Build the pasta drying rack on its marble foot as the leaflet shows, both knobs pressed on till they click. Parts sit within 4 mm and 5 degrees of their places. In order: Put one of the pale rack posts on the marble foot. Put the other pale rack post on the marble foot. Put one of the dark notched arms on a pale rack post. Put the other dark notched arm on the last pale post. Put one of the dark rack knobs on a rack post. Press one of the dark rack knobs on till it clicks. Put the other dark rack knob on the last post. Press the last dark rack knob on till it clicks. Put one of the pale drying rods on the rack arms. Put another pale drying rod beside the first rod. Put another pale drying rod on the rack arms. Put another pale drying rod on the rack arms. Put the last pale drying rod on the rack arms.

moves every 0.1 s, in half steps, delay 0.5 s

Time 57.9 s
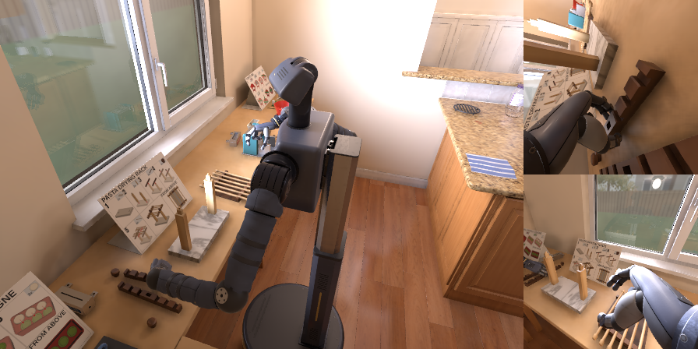C534 R495683591470579447405476519053t515512624i524581625m506581626r490540566l479539560e603674585 L396759455444582515473500404033t515478624i524429625m506429625r490460566l478461560e478691389

Lt501491498i499503499m500503499r500499499l501500498
Lt501485496i499506498m500505497r500500497
L498498501t501484495i499507498m500507497l501500497
L498482501t501483495i499509497m500508497r500500497
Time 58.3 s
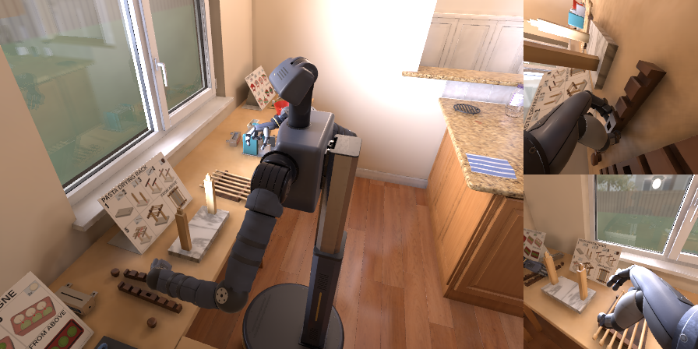C534 R495683591470579447405476519053t515512624i524581625m506581626r490540566l479539560e603674585 L396759455444582515473500404022t515473624i524436626m506436625r490460566l478461560e478691389

L500466500r500500497l501500498
L502454499m499509497r500500497l500500498
L502450499r500500497l500500498
L500458500
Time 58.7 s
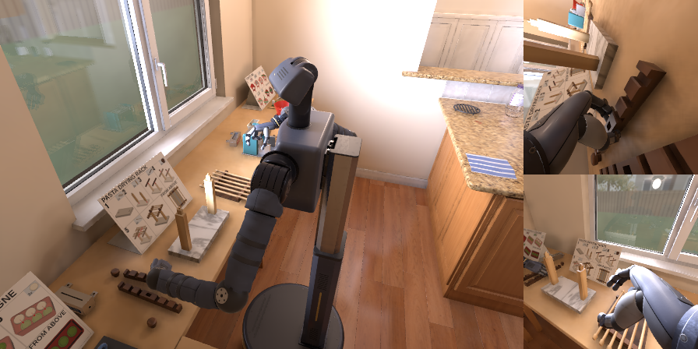C534 R495683591470579447405476519053t515512624i524581625m506581626r490540566l479539560e603674585 L396759455444582515473500404019t515471624i524437626m506437625r490460564l479461558e478691389

L500472500r500499497l500499498
L500486500
hold
L500500500r499499499l500499498
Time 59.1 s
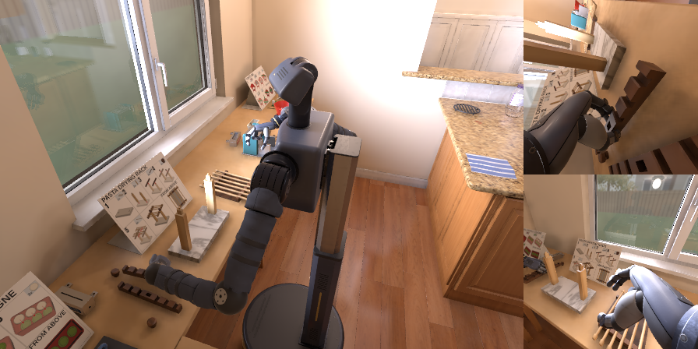C534 R495683591470579447405476519053t515512624i524581625m506581626r490540566l479539560e603674585 L396753455444582515473500404018t515471624i524437625m507437625r491460561l479461555e478689386

hold
L501496502
L501472504r500499499
L502446508e489470478
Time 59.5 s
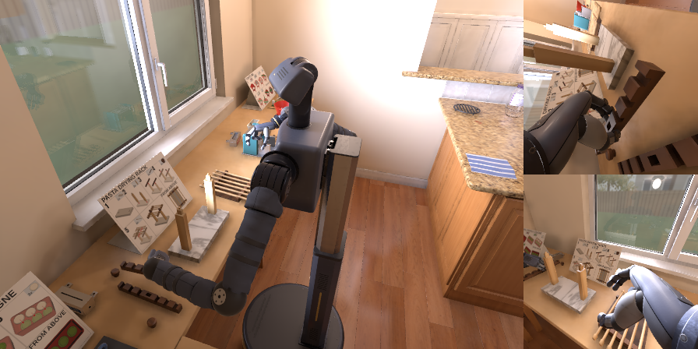C534 R495683591470579447405476519053t515512624i524581625m506581626r490540566l479539560e603674585 L396746455444582515473500404018t515471624i524437625m506437626r491459557l479460553e477686384

L506418513
L510400518
L512390523
L514390529
L516394537502502499500
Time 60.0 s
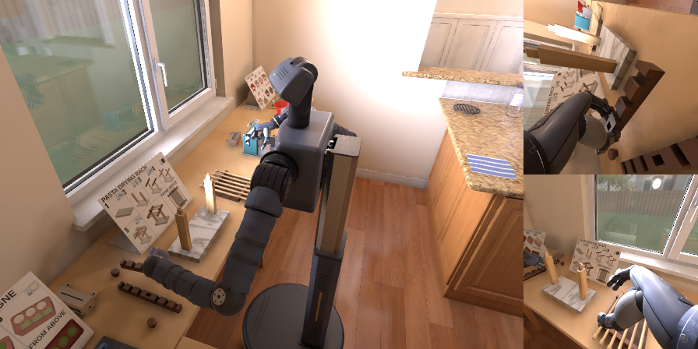C534 R495683591470579447405476519053t515512624i524581625m506581626r490540566l479539560e603674585 L396744456444582515473500404018t515471624i524437625m506437626r490458556l478459551e477685383

L521400544
L523406551500502500500
L529412562
L534424573500502500500
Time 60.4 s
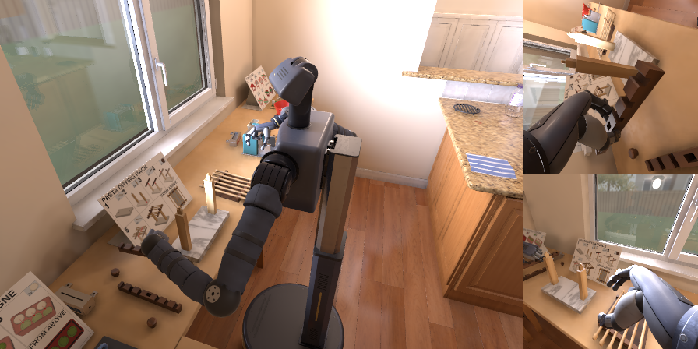C534 R495683591470579447405476519053t515512624i524581625m506581626r490540566l479539560e603674585 L399721460444582515473500404018t515471624i524437625m506437626r490458556l478459551e474675377

L537434580
L541448587502502499500
L545460593502502499500
L547472598
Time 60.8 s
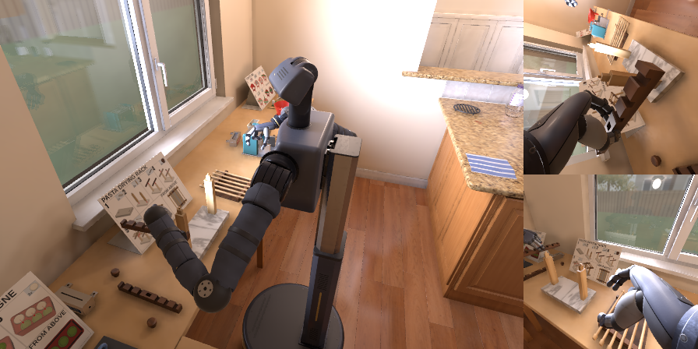C534 R495683591470579447405476519053t515512624i524581625m506581626r490540566l479539560e603674585 L403700470444582516472500404018t515471624i524437625m506437626r490458556l478459551e468670377

L548482600501504502500e459540600
L548492602
L548498602
L548500600500502500500
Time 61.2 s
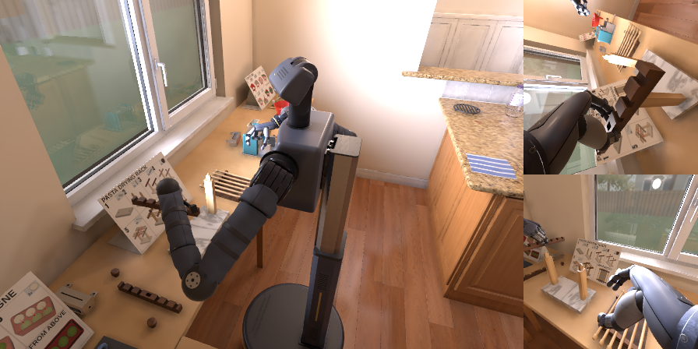C534 R495683591470579447405476519053t515512624i524581625m506581626r490540566l479539560e603674585 L412688488445582517471500404018t515471624i524437625m506437626r490458556l478459551e458675388

L550500600
L550500600502502499500
L548498600503504501500
L547500598
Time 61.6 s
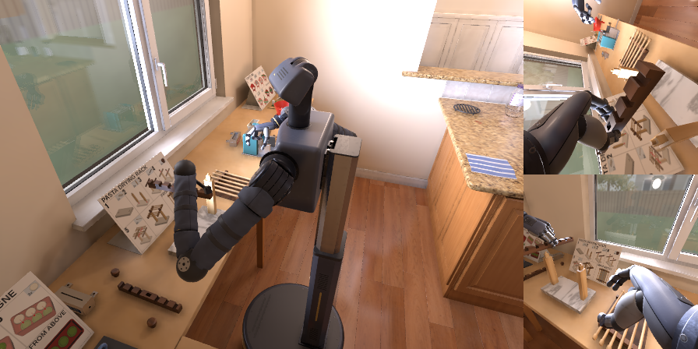C534 R495683591470579447405476519053t515512624i524581625m506581626r490540566l479539560e603674585 L422684509444581518469500405018t515471624i524437625m506437626r490458556l478459551e449683408

L546502594
L538514578e519510576
L527528556500502500500
L516536529
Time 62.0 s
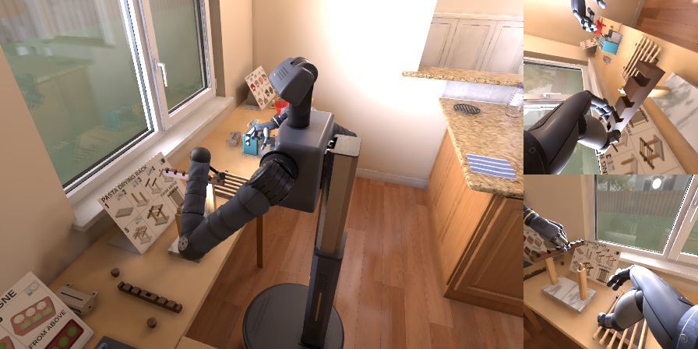C534 R495683591470579447405476519053t515512624i524581625m506581626r490540566l479539560e603674585 L432685531445581519468500405018t515471624i524437625m506437626r490458556l478459551e445686431

L504530507
L499518498
hold
hold
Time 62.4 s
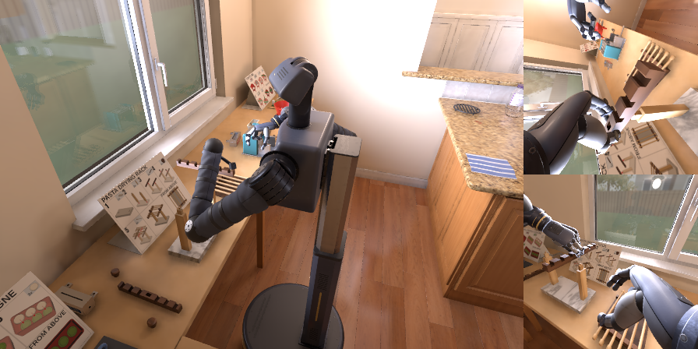C534 R495684591470579447405476519053t515512624i524581625m506581626r490540566l479539560e603674585 L441687550445581519467500406018t515471624i524437625m506437626r490458556l478459551e447687451

hold
hold
hold
hold
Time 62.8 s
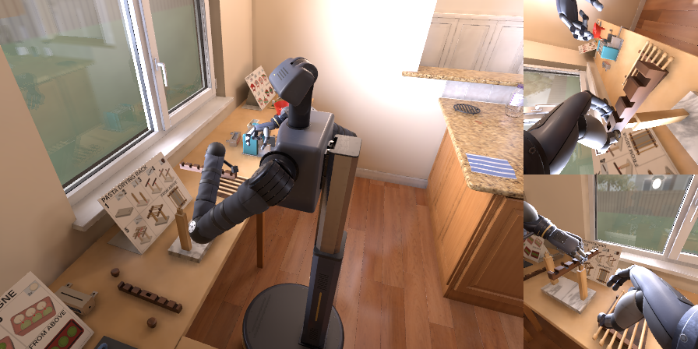C534 R495683591470579447405476519053t515512624i524581625m506581626r490540566l479539560e603674585 L442692552445581520466500406018t515471624i524437625m506437626r490458556l478459551e450690452

hold
L500504500503500501500
L500508500
L499510498502500499500
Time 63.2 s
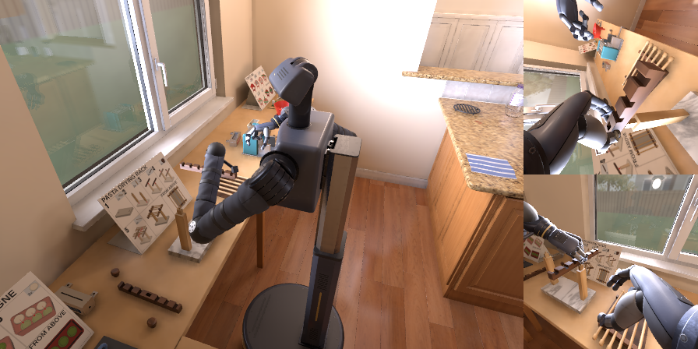C534 R495684591470579447405476519053t515512624i524581625m506581626r490540566l479539560e603674585 L442692552445581520466500406018t515471624i524437625m506437626r490458556l478459551e450690452

L499510498
L500510500
L500510500
L500510500
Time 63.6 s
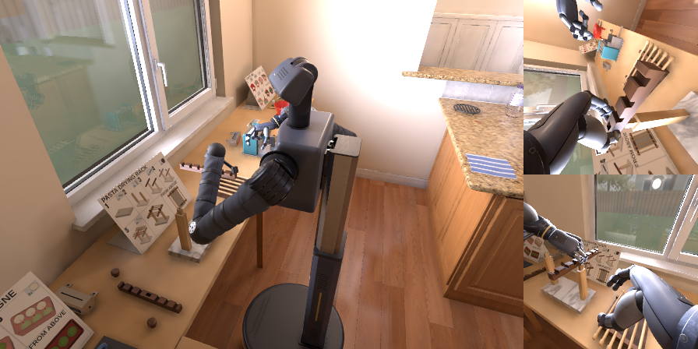C534 R495684591470579447405476519053t515512624i524581625m506581626r490540566l479539560e603674585 L442693552444580521466501406018t515471624i524437625m506437626r490458556l478459551e450690452

L500510500
L500512500
L501516497
L501518497
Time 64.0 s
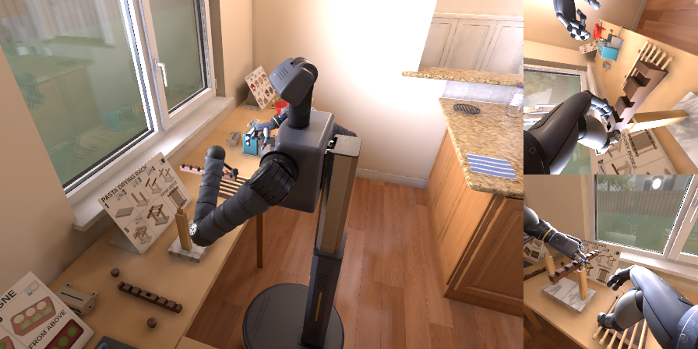C534 R495683591470579447405476519053t515512624i524581625m506581626r490540566l479539560e603674585 L442695552445581521466501406018t515471624i524437625m506437626r490458556l478459551e451691451

L500520500
L500518500
L500512500
L500506500
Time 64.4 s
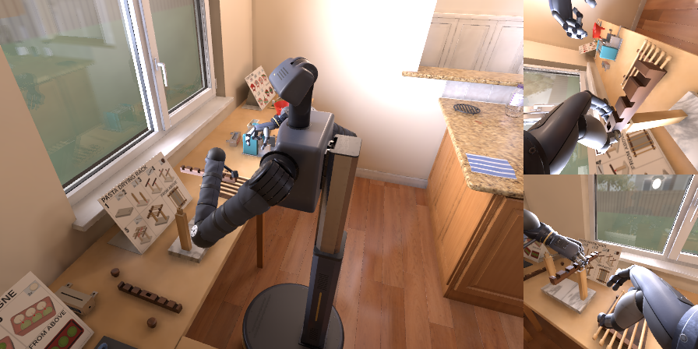C534 R495683591470579447405476519053t515512624i524581625m506581626r490540566l479539560e603674585 L442698552445581521466501406018t515471624i524437625m506437626r490458556l478459551e452692450

hold
hold
hold
hold
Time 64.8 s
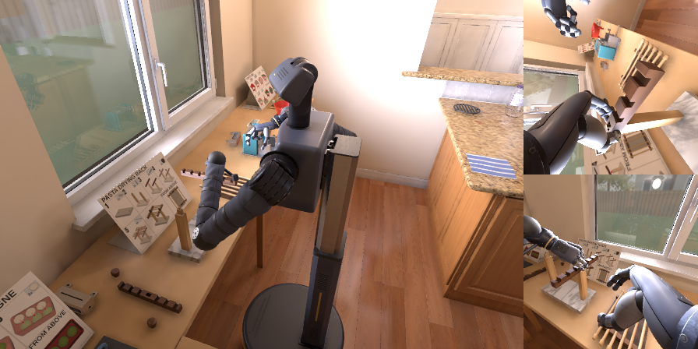C534 R495683591470579447405476519053t515512624i524581625m506581626r490540566l479539560e603674585 L442702552445581521466501406018t515471624i524437625m506437626r490458556l478459551e453694448

Lt501492498i499504499m500505498
Lt501500500i500500501m500501500
Lt500501500i500498500m500498500
Lt500502500i500497500m500497500
Lt500503500i500496500m500496500
Lt500507500i500492500m500492500r500501502l500501501
Lt500505500r500503503l501503503
L501496497r500501506l500502505
L513476494r500500504
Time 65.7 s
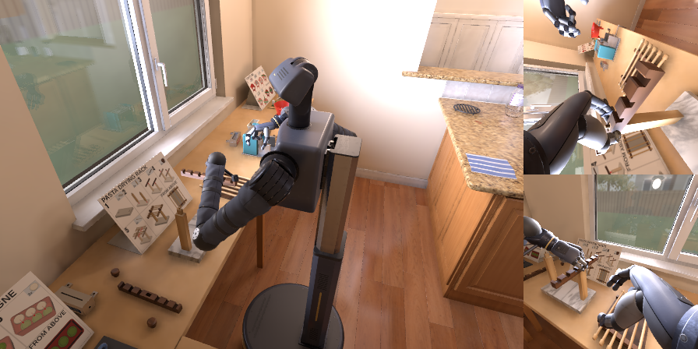C534 R495683591470579447405476519053t515512624i524581625m506581626r490540566l479539560e603674585 L442702552445581521466501406021t515473625i524436626m506436626r490458556l478459551e453694448

L522452491r500501503l500500502
L523426486r500500502l501500502
L513416477r500500502
L491434448499500496500r500500502l501500502
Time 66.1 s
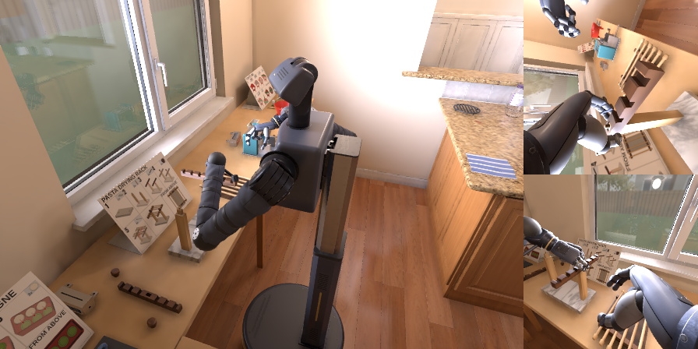C534 R495683591470579447405476519053t515512624i524581625m506581626r490540566l479539560e603674585 L442702552445581521466501406035t515479624i524428626m506428626r490459558l478460552e453694448

L468464416496500495500r500500502l500500502
L457482396496502495500r500500502
L456492390498502492500e496494398
L456496392498500492500
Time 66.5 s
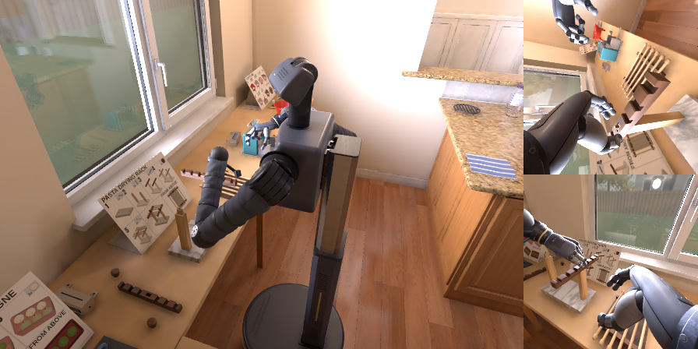C534 R495683591470579447405476519053t515512624i524581625m506581626r490540566l479539560e603674585 L445693550444580521466501406037t515479624i524427626m506427626r490460563l478461556e451692450

L457498396496500495500
L456498399496500495500
L456500397496502493500
L455506395496502493500
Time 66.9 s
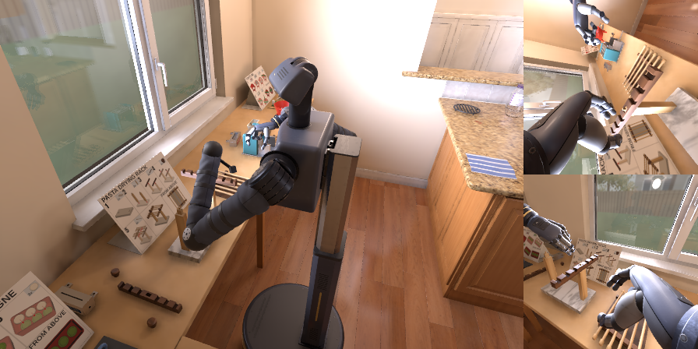C534 R495684591470579447405476519053t515512624i524581625m506581626r490540566l479539560e603674585 L441683535447582520466501406037t515479624i524427626m506427626r490460565l479461559e446688440

L457512396498500494500e540472398
L458518398498500494500e547474407
L459524400496500495500
L459534402496500495500
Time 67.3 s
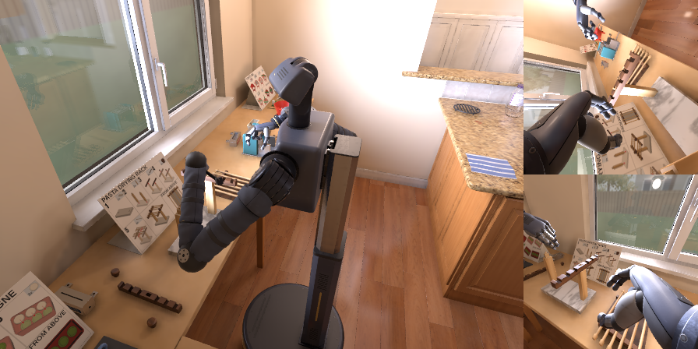C534 R495684591470579447405476519053t515512624i524581625m506581626r490540566l479539560e603674585 L432682512451585519465501406037t515479624i524427626m506427626r490460566l478461559e448685416

L460542404496502495500
L461552407496502495500
L463562413496500495500
L466572423498500494500
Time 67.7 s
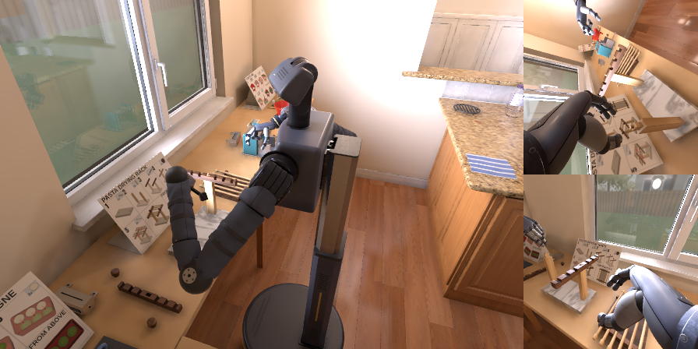C534 R495683591470579447405476519053t515512624i524581625m506581626r490540566l479539560e603674585 L422685489455587518464501407037t515479624i524427626m506427626r490460566l478461559e456679394

L470580428499500496500e535504484
L472586435497500497500
L474592441497500497500
L477594444497502497500
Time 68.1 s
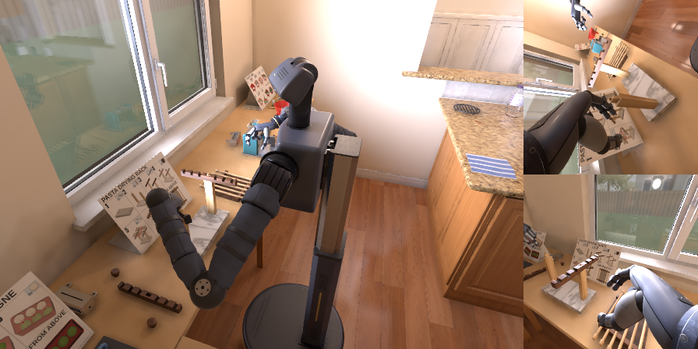C534 R495683591470579447405476519053t515512624i524581625m506581626r490540566l479539560e603674585 L414693469459589517463500407037t515479624i524427626m506427626r490460566l478461559e466671378

L477596444
L477594449497500499500
L478592452497500497500
L480582464
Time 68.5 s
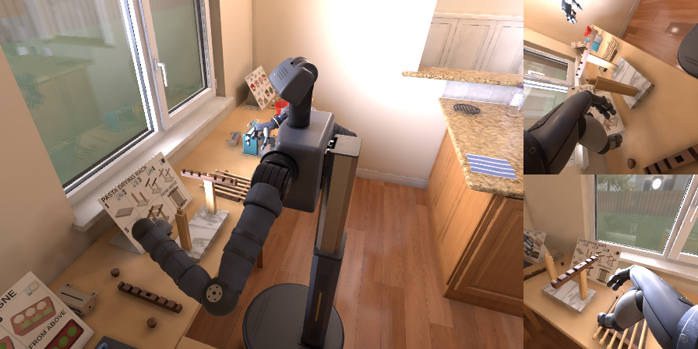C534 R495683591470579447405476519053t515512624i524581625m506581626r490540566l479539560e603674585 L407710453462591516463501407037t515479624i524427626m506427626r490460566l478461559e474671374

L482570477
L486554488
L489536497
L496518501
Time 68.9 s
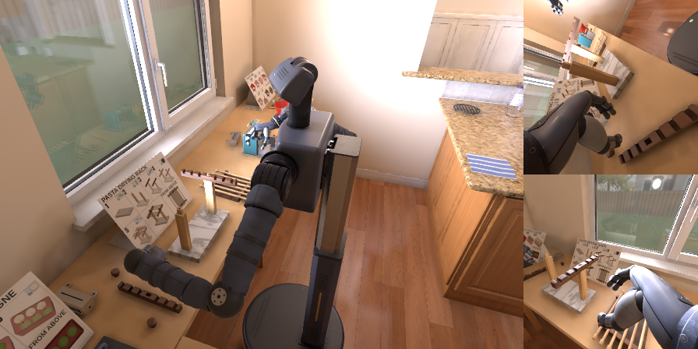C534 R495683591470579447405476519053t515512624i524581625m506581626r490540566l479539560e603674585 L402731441464592515463500407037t515479624i524427626m506427626r490460566l478461559e476677377

L498504501
L500498500
hold
hold
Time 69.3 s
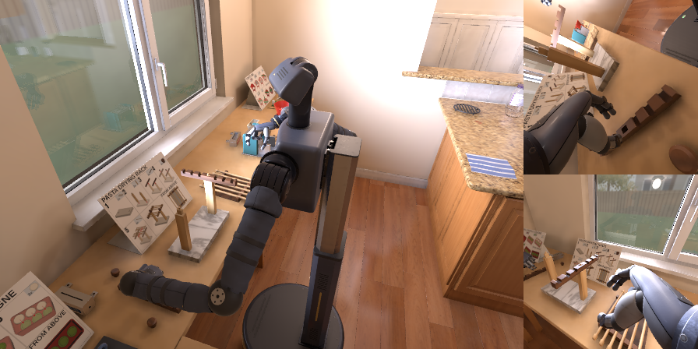C534 R495683591470579447405476519053t515512624i524581625m506581626r490540566l479539560e603674585 L399746435465592515462500407037t515479624i524427626m506427626r490460566l478461559e475683382

hold
L494516502499500498500
L489534504
L487540506
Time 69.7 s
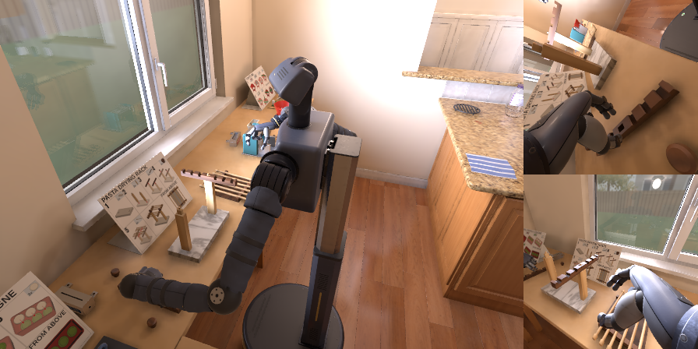C534 R495683591470579447405476519053t515512624i524581625m506581626r490540566l479539560e603674585 L398748435465592514462500407037t515479624i524427626m506427626r490460566l478461559e474684384

L489538506
L492530502
L494522502
L496512501
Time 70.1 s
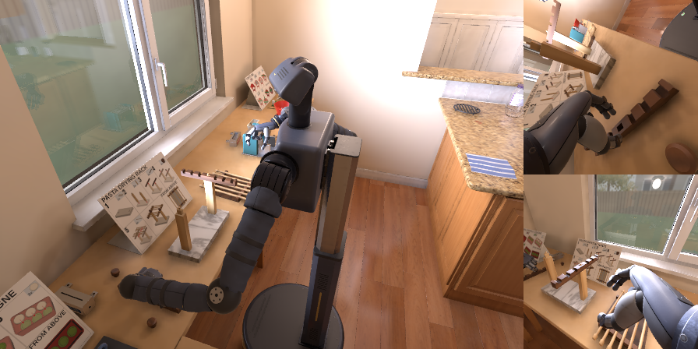C534 R495683591470579447405476519053t515512624i524581625m506581626r490540566l479539560e603674585 L397750436465593514462500407037t515479624i524427626m506427626r490460566l478461559e474684385

hold
hold
hold
Lt500495500i500506500m500506500
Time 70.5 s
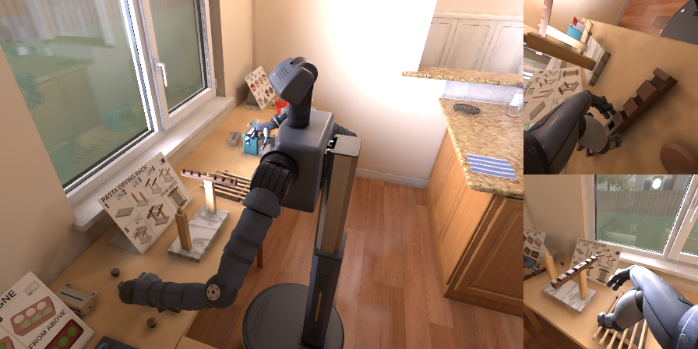C534 R495683591470579447405476519053t515512624i524581625m506581626r490540566l479539560e603674585 L395757436466593514462500407037t515479624i524427626m506427626r490460566l478461559e471688390

hold
Lt500495500i500506500m500506500
Lt500495500i500506500m500506500
Lt500496500i500506500m500506500
Lt500495500i500507500m500506500
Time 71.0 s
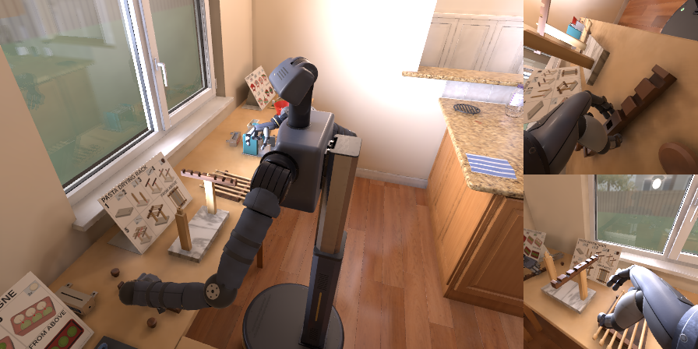C534 R495683591470579447405476519053t515512624i524581625m506581626r490540566l479539560e603674585 L395759437466593514462500407036t515479624i524427626m506427626r490460566l478461559e471689391

Lt500496499i499503499m500502499
Lt501489497i499504498m500504497r500499498l501499499
Lt502483495i499506497m500506496r500500497l501500497
Lt502483495i499507498r500500497l501500497
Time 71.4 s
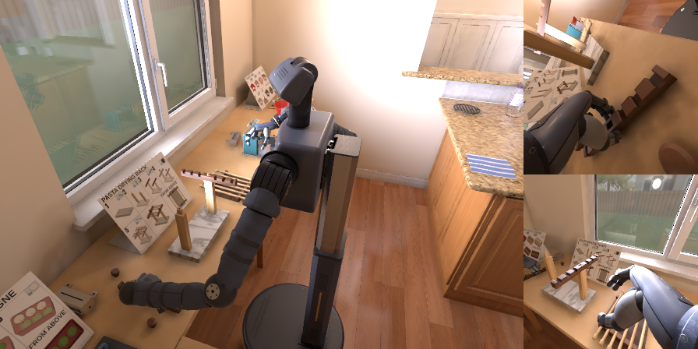C534 R495683591470579447405476519053t515512624i524581625m506581626r490540566l479539560e603674585 L395759437466593514462500407022t515473625i524436626m506435626r490460566l478461559e471689391

L500490500i499509497m499508497r500500497
L500474500r500500497l500500498
L500458500r500500497l500500498
L502450499r500500497l500499498
L502454499
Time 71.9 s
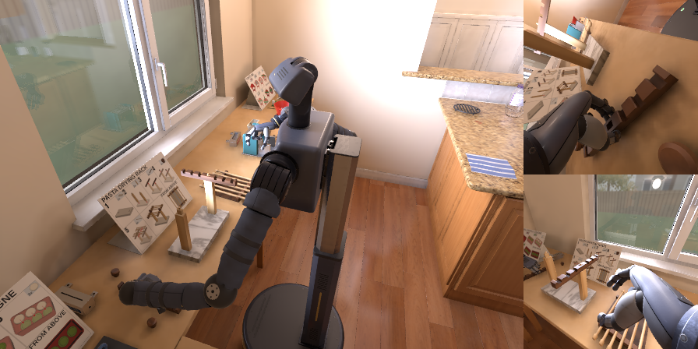C534 R495683591470579447405476519053t515512624i524581625m506581626r490540566l479539560e603674585 L395759437466593514462500407019t515472624i524437626m507437625r490460564l479461558e471689391

L500466500t501484495r500499498l500499498
L500478500
hold
L500498500r499499498l500499499
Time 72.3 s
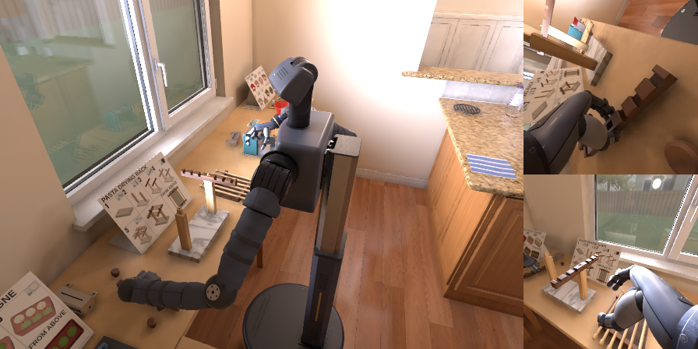C534 R495683591470579447405476519053t515512624i524581625m506581626r490540566l479539560e603674585 L395754437465593514462500407018t515471624i524437625m506437625r490460560l479461555e471687389

hold
hold
L506476511r500498499l500499499
L509450522
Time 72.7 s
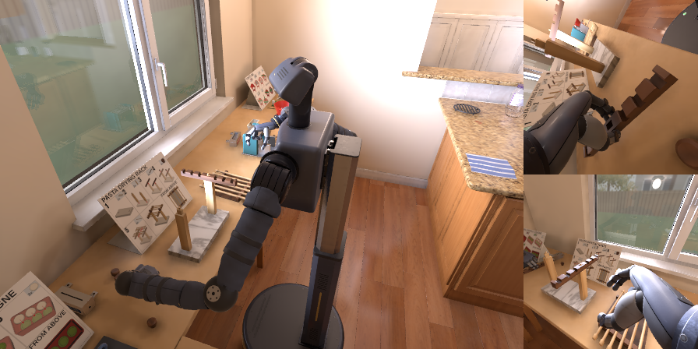C534 R495683591470579447405476519053t515512624i524581625m506581626r490540566l479539560e603674585 L395746437465593514462500407018t515471624i524437625m506437625r491459558l479460552e472684386

L515424533
L520410542500498500500
L521404546e494466475
L522404548
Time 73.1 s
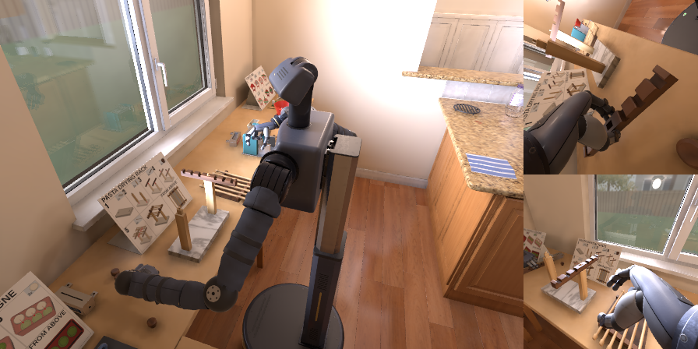C534 R495683591470579447405476519053t515512624i524581625m506581626r490540566l479539560e603674585 L395746437466593514462500407018t515471624i524437625m506437625r490458556l478459551e472684386

L523404549
L523404549502498499500
L522406554
L525410557
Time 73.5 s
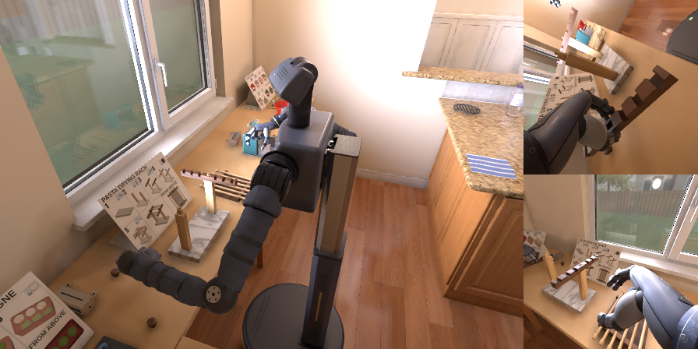C534 R495683591470579447405476519053t515512624i524581625m506581626r490540566l479539560e603674585 L398732443465593513463499407018t515471624i524437625m506437625r490457556l478458551e472680381

L526414561
L529418564499498498500
L533426574
L537442580500498500500
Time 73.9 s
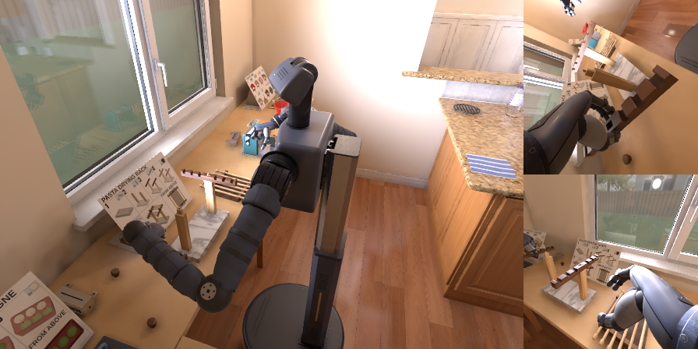C534 R495683591470579447405476519053t515512624i524581625m506581626r490540566l479539560e603674585 L403709455465593513464500407018t515471624i524437625m506437625r490457556l478458551e469674378

L540468590
L541492592502498499500
L536514579
L528526560500498500500
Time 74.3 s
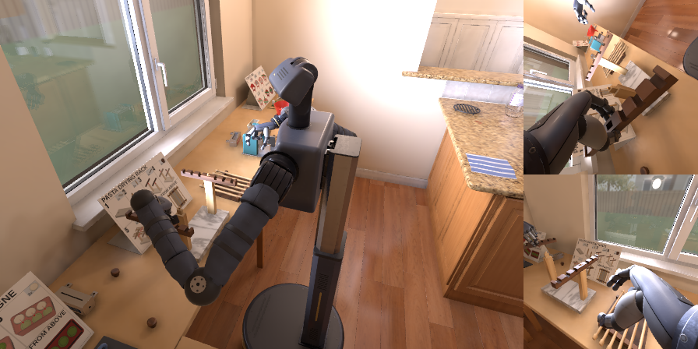C534 R495683591470579447405476519053t515512624i524581625m506581626r490540566l479539560e603674585 L409691468465593512465499406018t515471624i524437625m506437625r490457556l478458551e461672382

L516530535
L506528513
L502518499
L501506497
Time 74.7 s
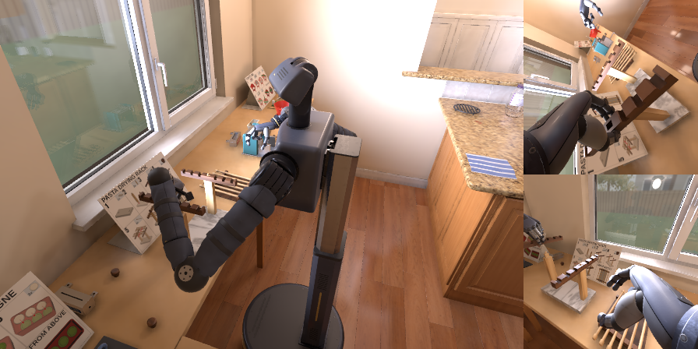C534 R495684591470579447405476519053t515512624i524581625m506581626r490540566l479539560e603674585 L417685487465593512466500406018t515471624i524437625m506437625r490457556l478458551e452675394

hold
hold
hold
hold
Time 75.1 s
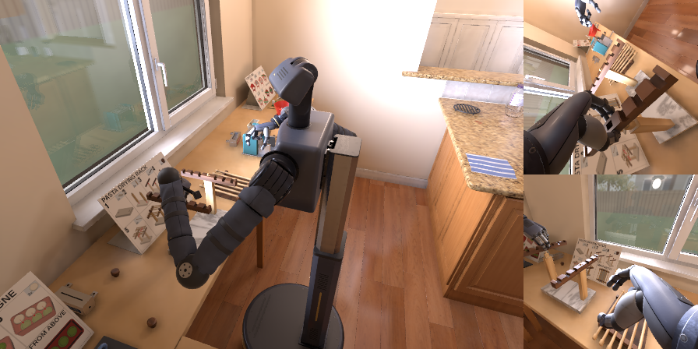C534 R495684591470579447405476519053t515512624i524581625m506581626r490540566l479539560e603674585 L420692494465593511467499406018t515471624i524437625m506437625r490457556l478458551e451679400

hold
L500506500
L498510501502500499500
L500512500
L500510500
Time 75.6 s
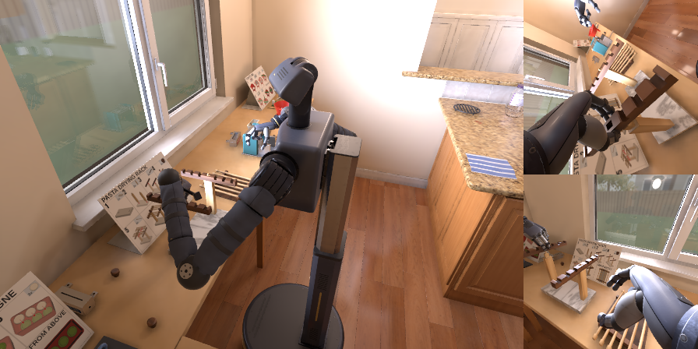C534 R495683591470579447405476519053t515512624i524581625m506581626r490540566l479539560e603674585 L420692493465593512467499406018t515471624i524437625m506437625r490457556l478458551e452680400

L500510500
L500510500
L500510500
L500508500
L500512500
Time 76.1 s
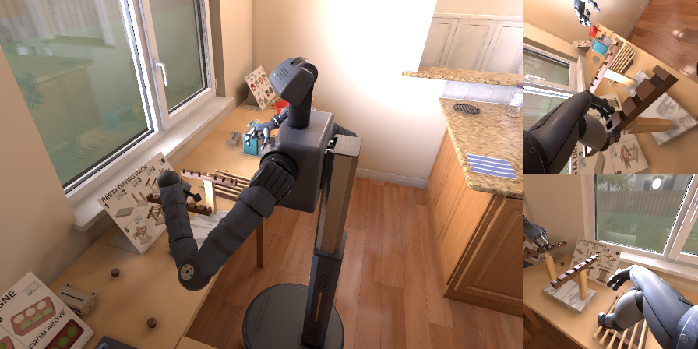C534 R495683591470579447405476519053t515512624i524581625m506581626r490540566l479539560e603674585 L420694493465593512467500406018t515471624i524437625m506437625r490457556l478458551e453680399

L502516499
L502518499
L500520500
L500518500
